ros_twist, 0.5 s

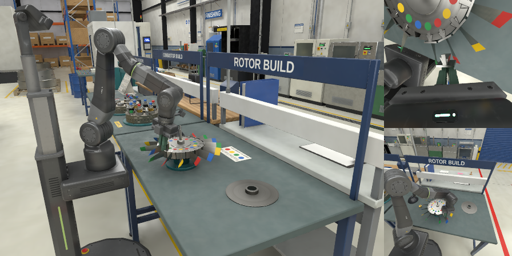R 296 -277 160, -10 22 -97, 40 -88 -24, 5. Base. Camera -49 -1368 593, 39 87 -29, 91 -42 -3

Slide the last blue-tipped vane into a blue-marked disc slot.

twist: {linear: {x: 0.006, y: 0.212, z: -0.021}, angular: {x: 0.00, y: 0.00, z: -0.79}}
gripper: {position: 0.000}
cmd_vel: {linear: {x: 0.000, y: 0.000}, angular: {z: 0.000}}
